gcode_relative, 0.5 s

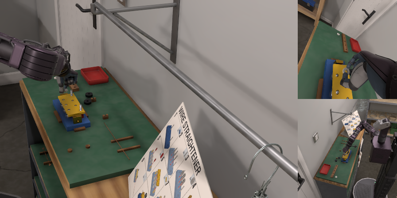R 390 -125 100, 0 0 -100, 63 78 0, 8, tips 15 24 90, 15 52 92, 5 37 55, -8 35 49, -18 34 44. Base. Camera -47 -1505 841, 44 76 -47, 87 -48 3

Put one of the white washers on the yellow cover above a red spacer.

G91 G1 X23.3 Y9.8 Z-6.4 A0.1 B-0.2 C-4.0 S0.0
